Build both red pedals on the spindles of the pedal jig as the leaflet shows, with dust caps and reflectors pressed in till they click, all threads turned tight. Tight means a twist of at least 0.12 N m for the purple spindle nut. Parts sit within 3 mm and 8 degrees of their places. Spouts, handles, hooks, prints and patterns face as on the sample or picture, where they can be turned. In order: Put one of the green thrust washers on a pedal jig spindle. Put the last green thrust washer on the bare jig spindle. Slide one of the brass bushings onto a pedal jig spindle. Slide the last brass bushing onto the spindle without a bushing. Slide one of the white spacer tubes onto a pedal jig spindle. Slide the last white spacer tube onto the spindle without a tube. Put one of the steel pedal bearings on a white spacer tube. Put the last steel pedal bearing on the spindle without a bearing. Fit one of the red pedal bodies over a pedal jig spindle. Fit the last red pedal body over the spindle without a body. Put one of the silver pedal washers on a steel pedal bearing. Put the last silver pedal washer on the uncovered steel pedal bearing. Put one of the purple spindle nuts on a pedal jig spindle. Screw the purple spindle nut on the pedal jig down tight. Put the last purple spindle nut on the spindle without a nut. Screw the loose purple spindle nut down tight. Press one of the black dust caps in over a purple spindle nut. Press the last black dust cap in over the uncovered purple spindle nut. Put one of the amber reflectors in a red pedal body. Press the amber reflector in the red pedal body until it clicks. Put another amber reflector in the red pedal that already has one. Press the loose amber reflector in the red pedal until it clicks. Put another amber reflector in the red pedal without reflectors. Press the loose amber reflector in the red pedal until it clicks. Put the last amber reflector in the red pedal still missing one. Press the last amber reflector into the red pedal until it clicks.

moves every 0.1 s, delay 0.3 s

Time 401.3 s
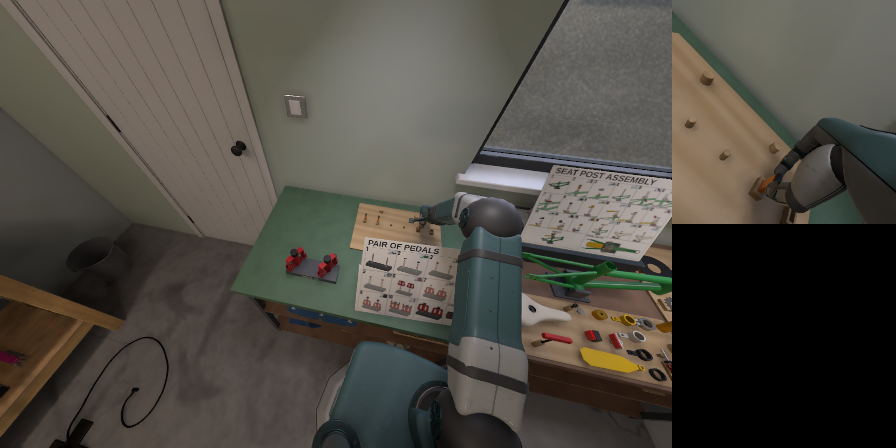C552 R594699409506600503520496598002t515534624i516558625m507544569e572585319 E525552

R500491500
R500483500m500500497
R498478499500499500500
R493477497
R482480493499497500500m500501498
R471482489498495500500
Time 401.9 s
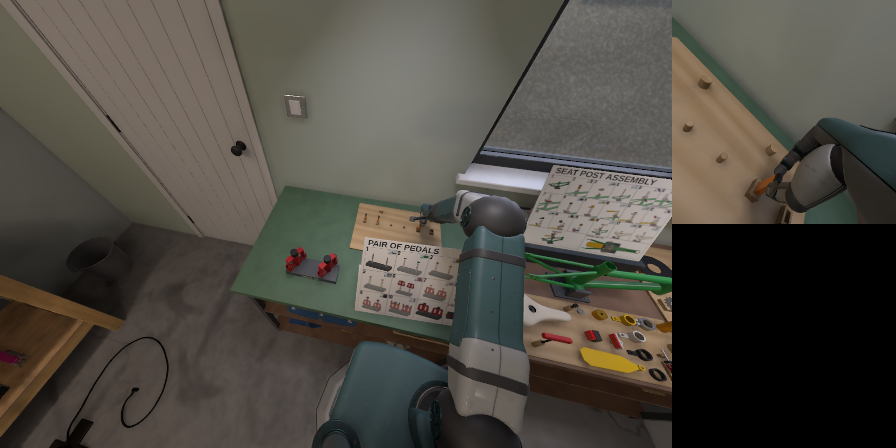C552 R594696409506600503520496598002t515534624i516558625m507544566e572582318 E525552

R461483486497494500500
R455483484497493501500
R453483483497492501500
R453483483497492500500
R453483483496492500500
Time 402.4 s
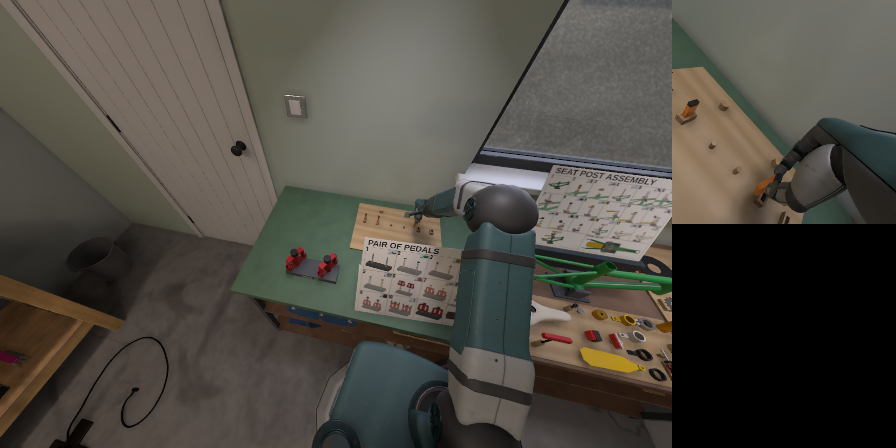C552 R582685404506600501513498599002t515534624i516558625m507545562e566570313 E525552

R453484483496492500500
R453484483497491500500
R452484482497491500500
R452484482497491500500
R452484481497491500500
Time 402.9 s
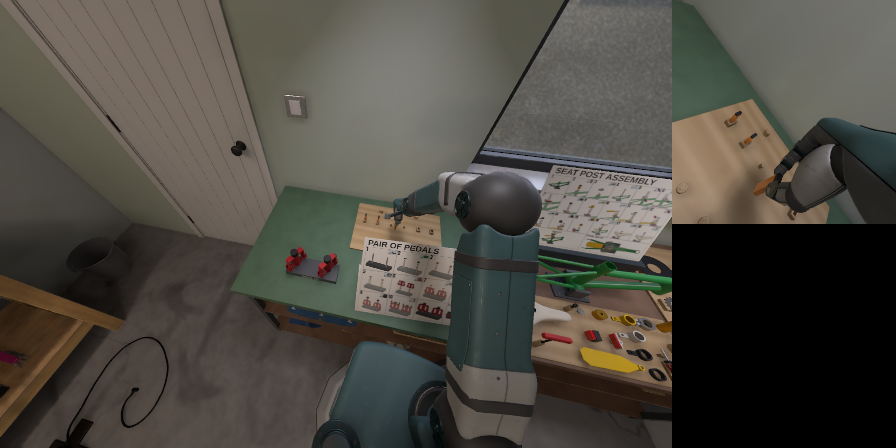C552 R557675394506600496498504600002t515534624i516558625m507545562e555559306 E525552

R453484479497490500500
R454484478497490500500
R455484475498490500500
R457485472498490500500
R459485469498489499500
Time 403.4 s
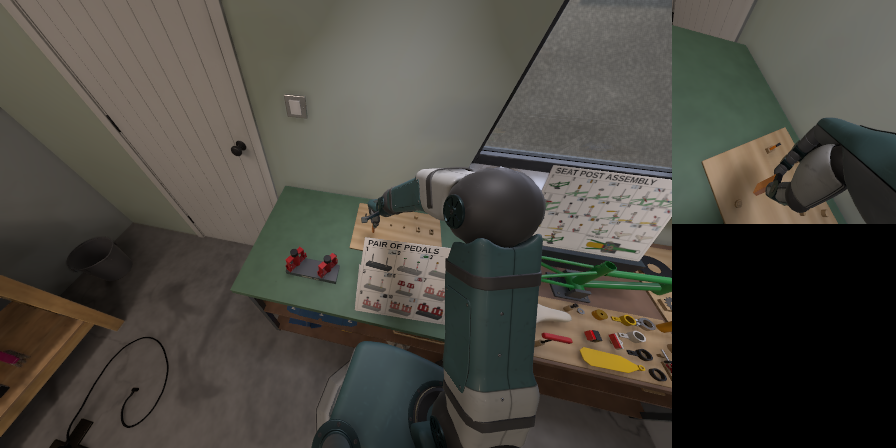C552 R532667383508599493479509597002t515534624i516558625m507545562e545550297 E525552

R460486467499489499500
R460491465500489500500
R459498465500488500500
R459507467501487500500
R459515469501487500500
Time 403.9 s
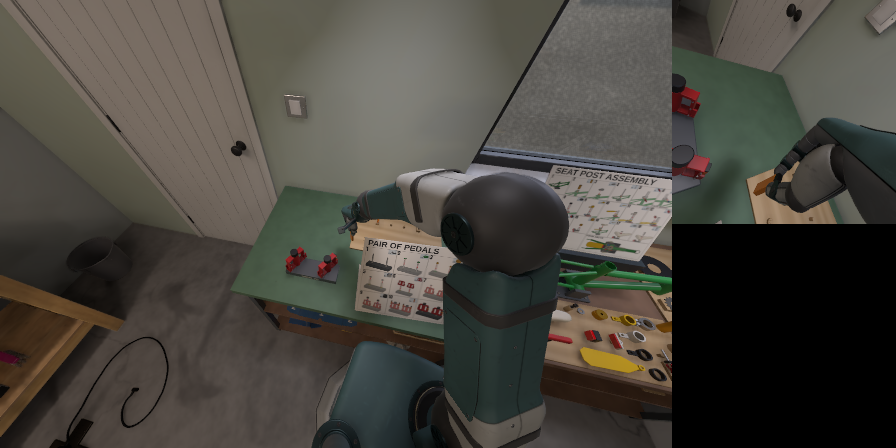C552 R510658367511599492460512591002t515534624i516558625m507545562e538543285 E525552

R461522472501488500500
R465525476502489500500
R473521482502491500500
R481516488502494500500
R490509494501497500500
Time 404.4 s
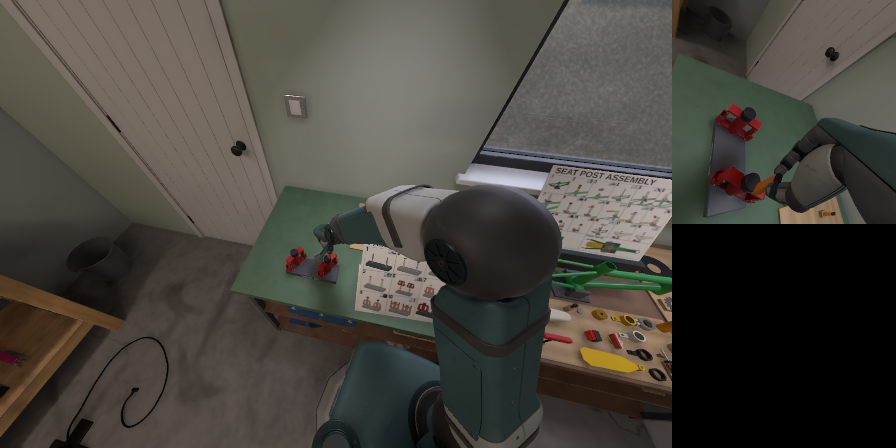C552 R489663350513599497440510580002t515534624i516558625m507545562e531542280 E525552

hold
hold
R499499499
hold
hold
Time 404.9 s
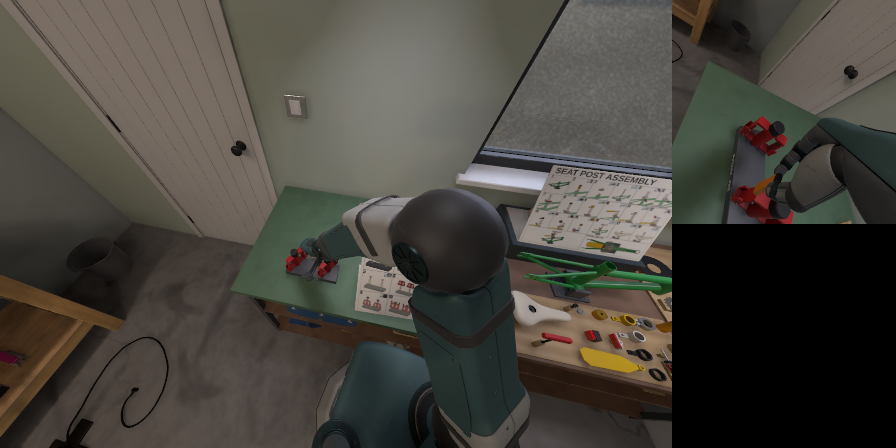C552 R481671345514599501432509573002t515534624i516558625m507545562e525545282 E525552

hold
R499508500500496497500
R498516501499491494500
R497520501499490493500
R498519501499490494500
R499516500500494496500
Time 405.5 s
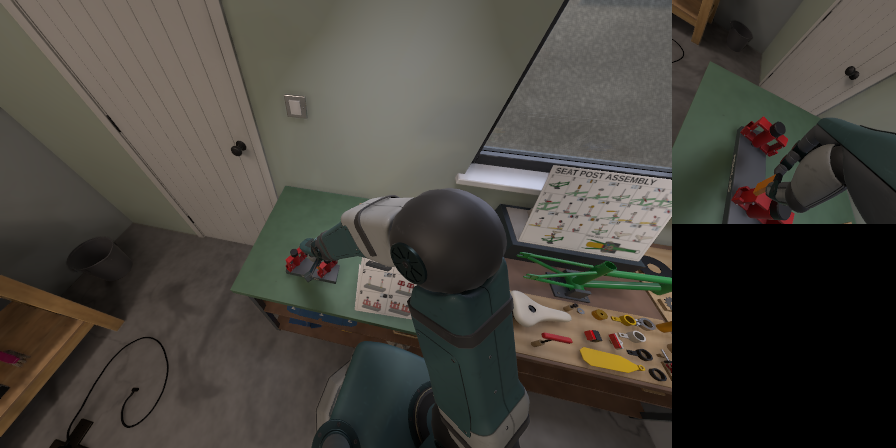C552 R480672345515599501431510572002t515534624i516558625m507545562e524546283 E525552

R500512500500498498500
R500509501499501500500
R500506503499504501500
R500503504500507503500t502510497
R501500504501508506500
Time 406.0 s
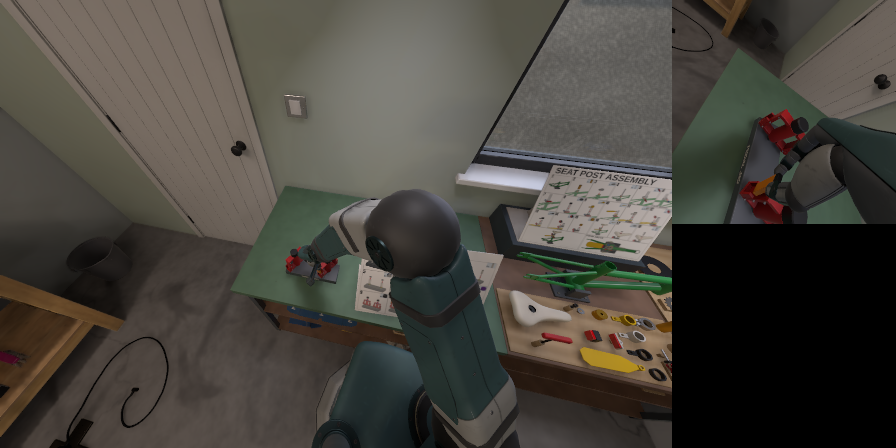C552 R480681345524597502423518562002t515534624i516558625m507545562e520551288 E525552

R504500501504509508500
R506500497507508509500
R506500495510504509500
R505500494510502508500
R503501496506501505500
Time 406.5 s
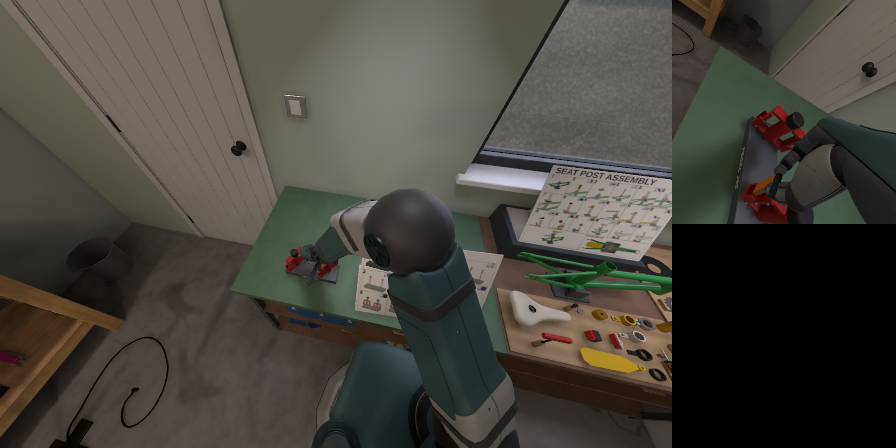C552 R480683347516599501430511571003t516534624i516558625m507545562e520552290 E525552

R502502499
R501503500
R500503500
R500502500
hold
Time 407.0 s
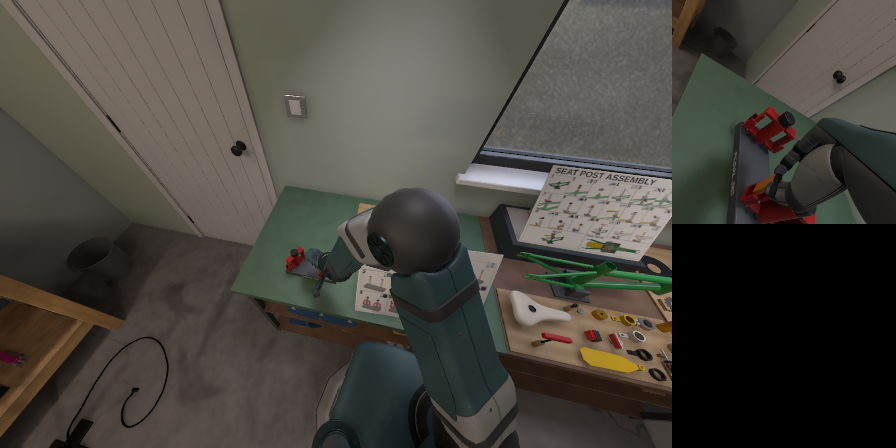C552 R482683345505599513433493574003t516534624i516558625m507545562e521552290 E525552

hold
R500503500
R500506500
R501508500500501500500
R501508500499501501500
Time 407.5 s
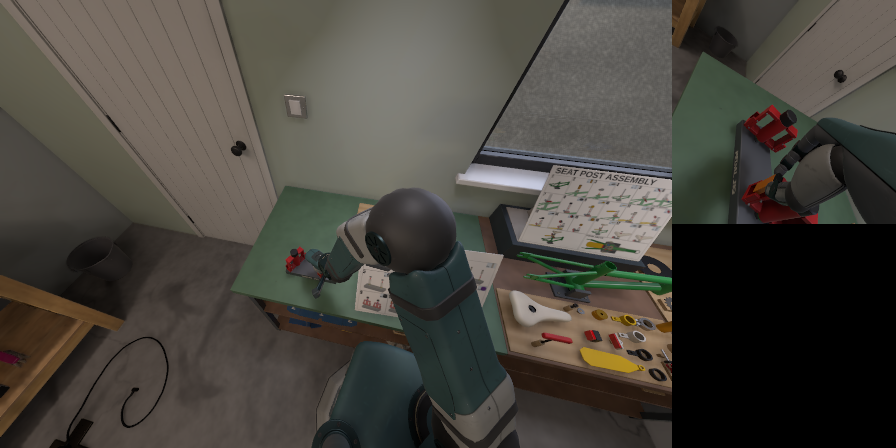C552 R482684345505599513433494574003t516534624i516558625m507545562e520552290 E525552

hold
R500501500500500500500
hold
hold
Rt501505499i501495498
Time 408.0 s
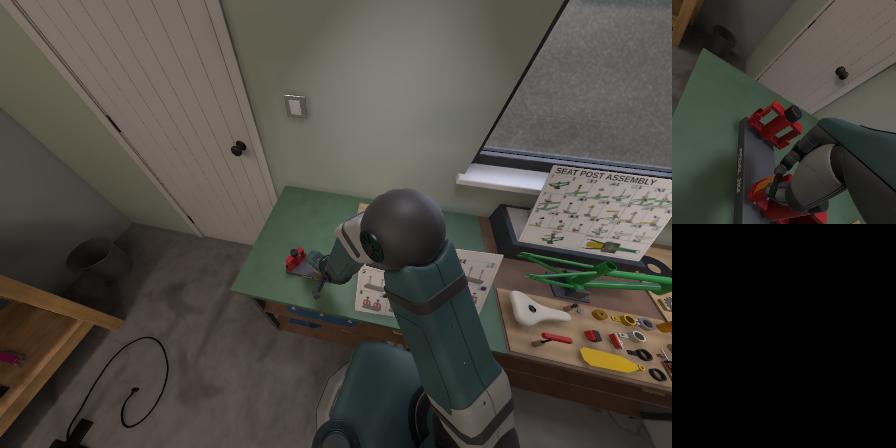C552 R482688345505599512434494575003t516534624i516558625m507545562e519555292 E525552

Rt499500500i500499500
Rt500498500i500502500
Rt500496500i499504500
Rt500494500i499507500m500500502
Rt500494500i499507500m500497504
Rt500497500i500504500m500500506
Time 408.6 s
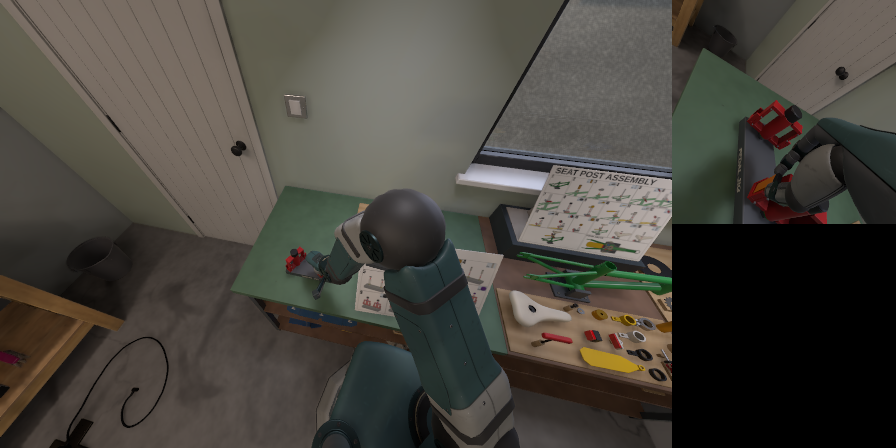C552 R482688345505599512434494575005t515533624i516559626m507545562e519555293 E525552

Rm500498506
Rm499500507
hold
Rm499501504
hold
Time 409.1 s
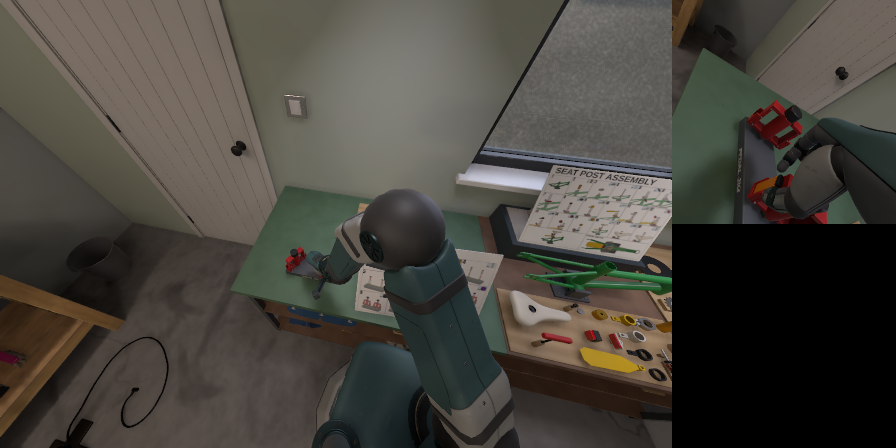C552 R482688345505599512434494575013t515527624i515567626m507544568e519555293 E525552

hold
R500490500m500500501
R501481499499501500500
R503479497496504501500
R505483495493507502500
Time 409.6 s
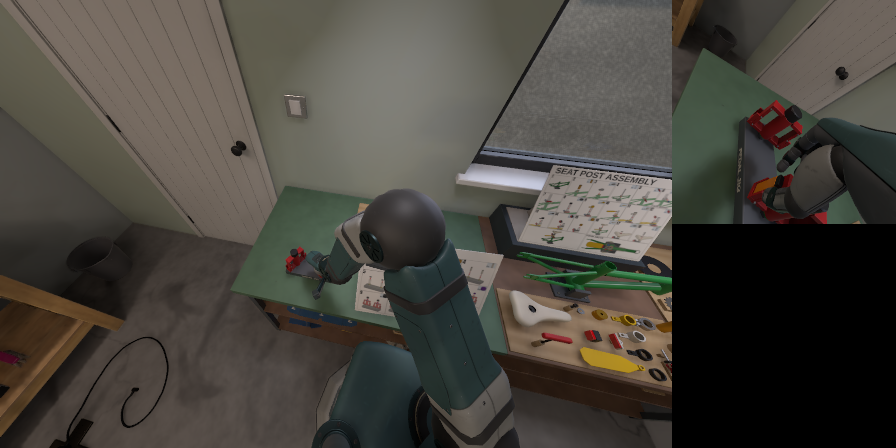C552 R482687345505599512434494575013t515527624i516567626m506544574e519555292 E525552

R506490494491510502500
R507496494491510502500
R505499496494507501500
hold
hold
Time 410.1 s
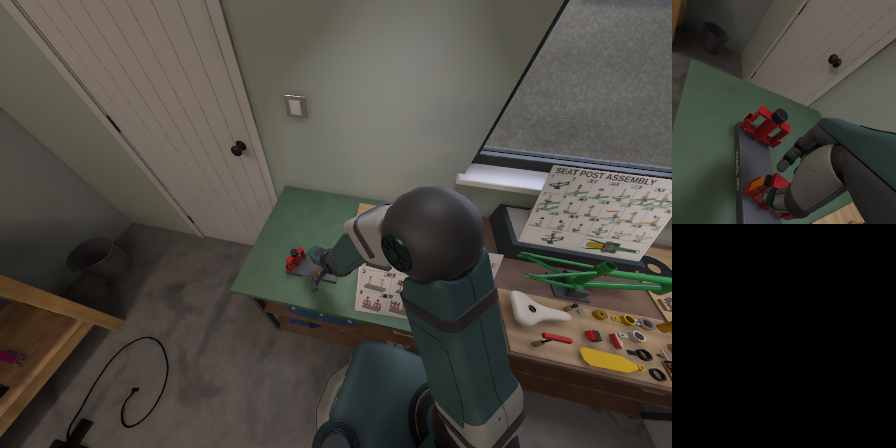C552 R484679342503600501443501582013t515527624i516567626m506543574e524548286 E525552

R500500500500500500500
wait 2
R500506500
R500511500
R500513500
R500512500
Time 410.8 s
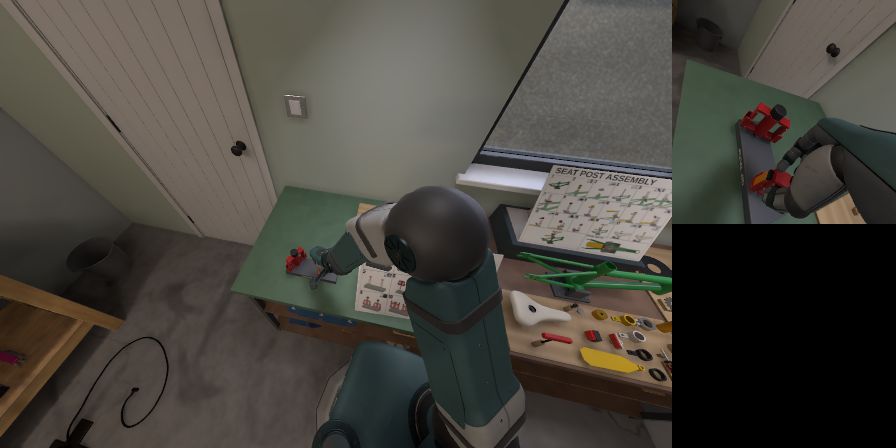C552 R485679341502600497447504585013t515527624i516567626m506543574e524547286 E525552

R500510500
R500508500
R501509499i499501500
R501512499
R502514499i499505502
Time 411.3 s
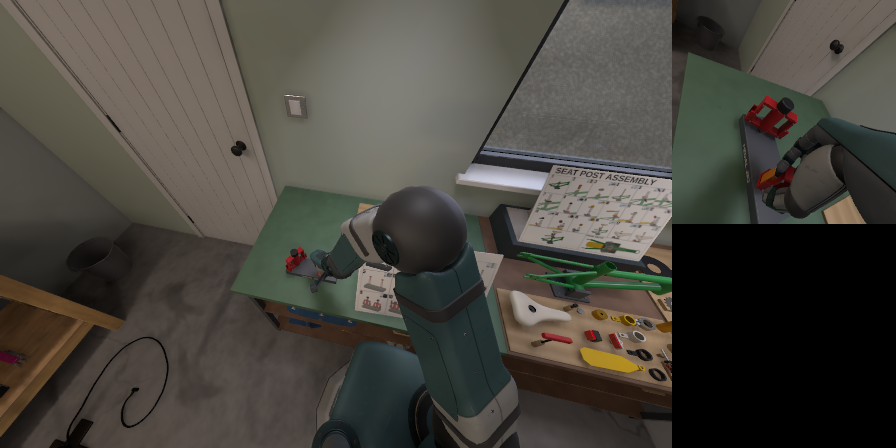C552 R485685342502600497447503585012t515527624i516565625m506543574e522551290 E525552

R503516498i498508503
R503516497i498510503
R503515497i498512504
R503510497i498514504
R504505497i498516504
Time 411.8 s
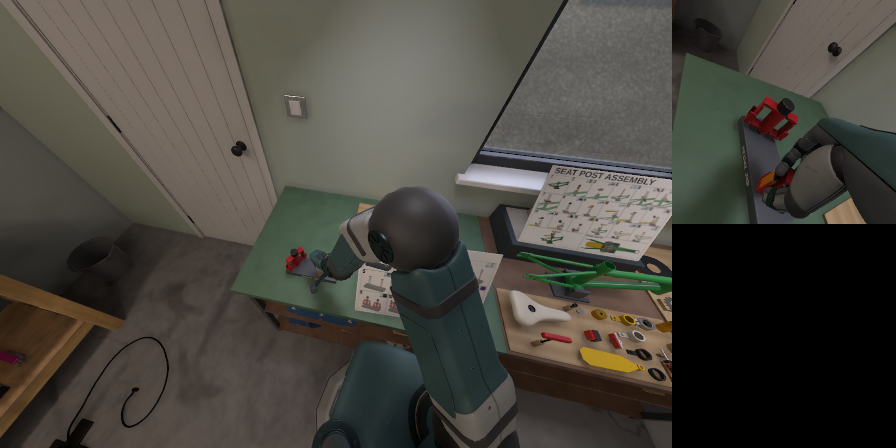C552 R484686343500600499447501585009t515527624i516559623m506543574e521552292 E525552

R503499498i498516504
R502493499i498515503
R501489500
R501486500i500498499
R501489500i501491498
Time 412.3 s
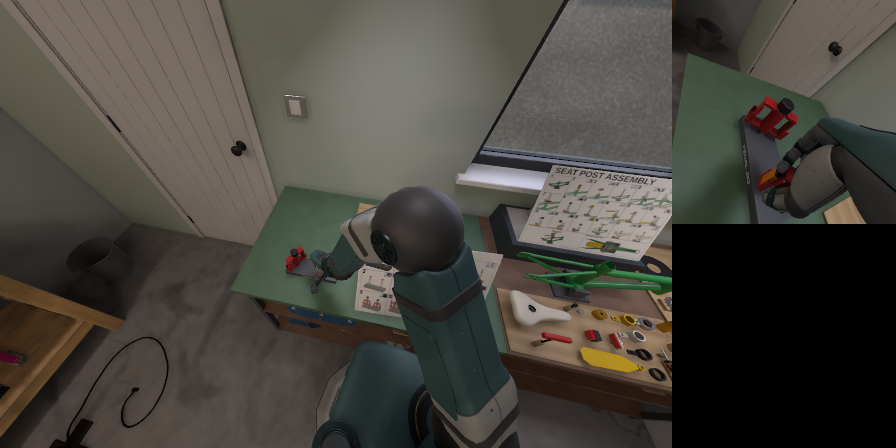C552 R484685342501600498447502585014t515527624i515568626m506543574e522551290 E525552

R500492500i501491498
hold
hold
hold
Ri500499500
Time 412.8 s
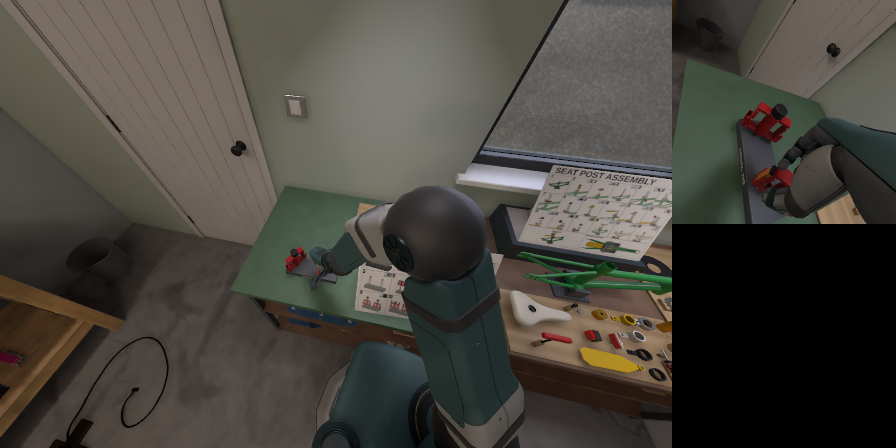C552 R485679341502600497447504585014t515527624i515569626m506543574e524547286 E525552

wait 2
R502491502499501499500
R504483506497502498500
R509486514494503496500
R513494522490505494500
R515499527488506494500
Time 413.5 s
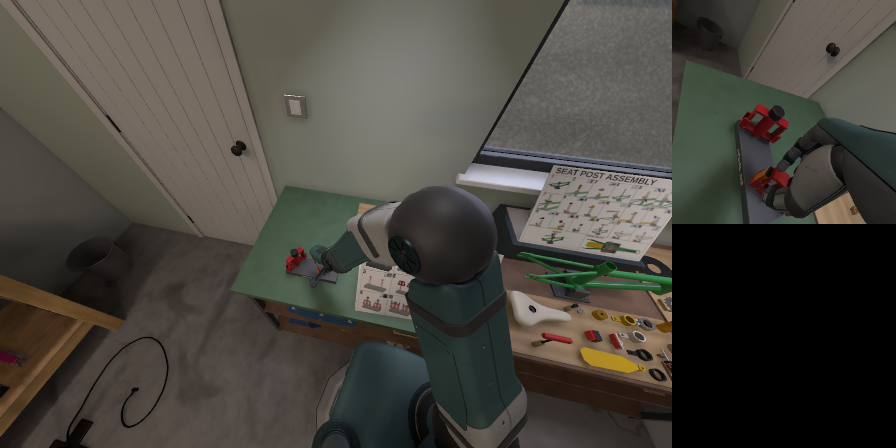C552 R485676342503600496448505585013t515527624i515567626m506543574e525547285 E525552

R516499527488506494500
R515500523489505494500
R513503519491504496500
R508508512495502498500
R503512505
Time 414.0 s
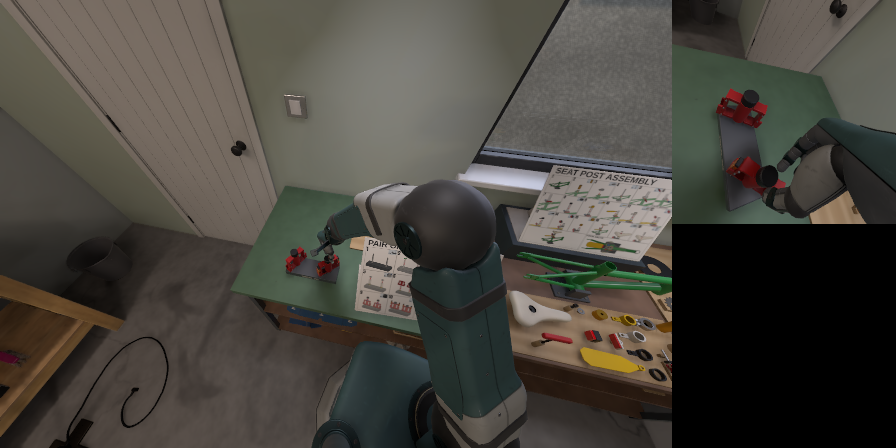C552 R492673353512596476458527586013t515527624i515567626m506543574e528548289 E525552

R501514501500500500500
R501515500
R501515500
R501513499
R503507498
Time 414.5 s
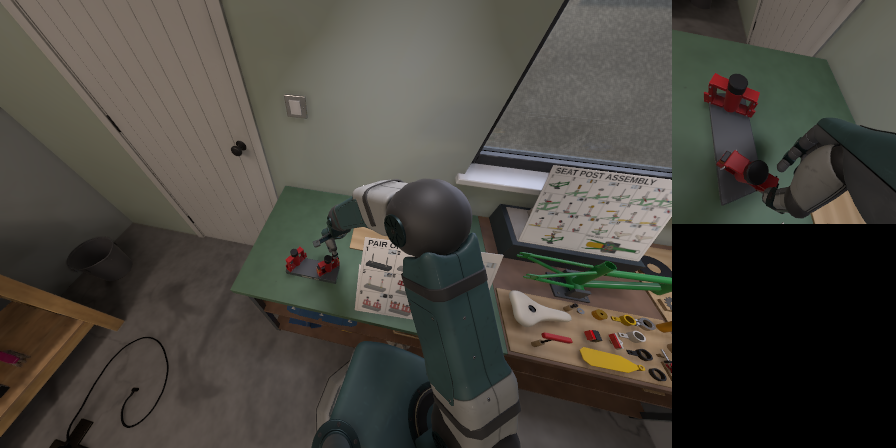C552 R495679358514594469461534585013t515527624i515567626m506543574e527554296 E525552

R505502497500501500500
R506500496
R505500496500501500500
R505499496
R505499494
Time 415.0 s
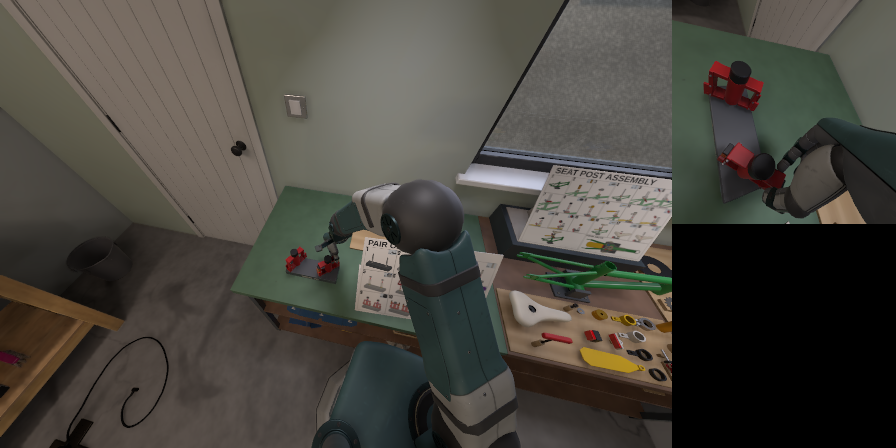C552 R497684357514594469462534586013t515527624i515567626m506543574e527556298 E525552

R505500494
R504500494
R503500495
R502500496
hold
